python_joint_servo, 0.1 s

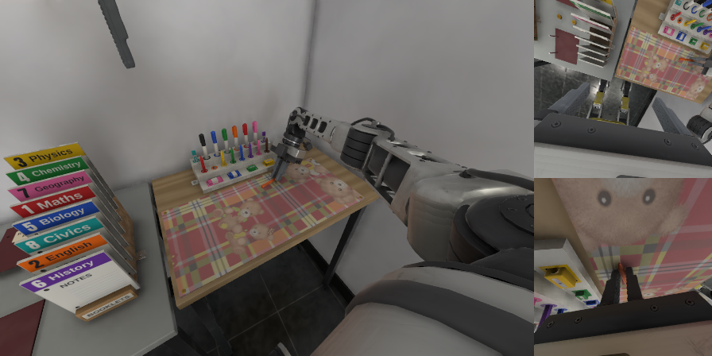R joints 69 42 -69 31 -75 91 -112, 528 -391 17, -5 50 -87, -99 -11 0, 12. L joints 131 1 -96 55 -53 109 -122, 433 -11 420, 0 0 -100, 0 -100 0, 110. Torso joints 338. Base. Head -36 40. Camera 109 -49 459, 62 -45 -64, -58 -81 0
right.servo_j([1.200, 0.740, -1.204, 0.534, -1.315, 1.583, -1.955])
right.gripper.move(0.012)
left.servo_j([2.287, 0.018, -1.679, 0.956, -0.917, 1.898, -2.132])
left.gripper.move(0.110)
torso.move(0.338)
base.move(0.000, 0.000, 0.000)
head.move(-0.621, 0.698)

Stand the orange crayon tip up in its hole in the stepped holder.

right.gripper.move(0.009)
head.move(-0.622, 0.696)
